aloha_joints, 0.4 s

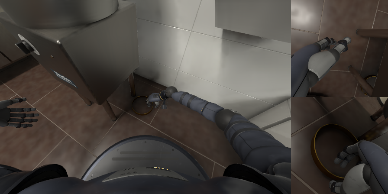R joints 45 24 -72 66 -100 42 135, 543 -55 43, 0 0 -100, 32 95 0, 36, tips 15 21 124, 24 72 126, 6 73 125, -10 40 66, -22 40 59. L joints -31 49 61 119 87 -98 106, 347 461 372, 47 -76 -45, -9 -55 83, 32, tips 69 -88 87, 32 -130 109, 6 -139 116, -21 -131 110, -46 -111 96. Torso joints 58. Base. Head 0 55. Camera 122 0 759, 57 0 -82, 0 -100 0
[-0.549, 0.863, 1.059, 2.072, 1.512, -1.710, 1.846, 0.33, 0.069, -0.088, 0.087, 0.032, -0.130, 0.109, 0.006, -0.139, 0.116, -0.021, -0.131, 0.110, -0.046, -0.111, 0.096, 0.792, 0.410, -1.255, 1.145, -1.745, 0.735, 2.359, 0.38, 0.015, 0.021, 0.124, 0.024, 0.072, 0.126, 0.006, 0.073, 0.125, -0.010, 0.040, 0.066, -0.022, 0.040, 0.059, 0.058, 0.000, 0.000, 0.000, -0.001, 0.958]

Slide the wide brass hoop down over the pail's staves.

[-0.549, 0.863, 1.059, 2.072, 1.512, -1.710, 1.846, 0.32, 0.069, -0.087, 0.087, 0.032, -0.130, 0.109, 0.006, -0.138, 0.116, -0.021, -0.131, 0.110, -0.046, -0.111, 0.096, 0.759, 0.363, -1.245, 1.040, -1.709, 0.701, 2.259, 0.38, 0.015, 0.021, 0.124, 0.024, 0.072, 0.126, 0.006, 0.073, 0.125, -0.010, 0.040, 0.066, -0.021, 0.040, 0.059, 0.059, 0.000, 0.000, 0.000, -0.002, 0.958]
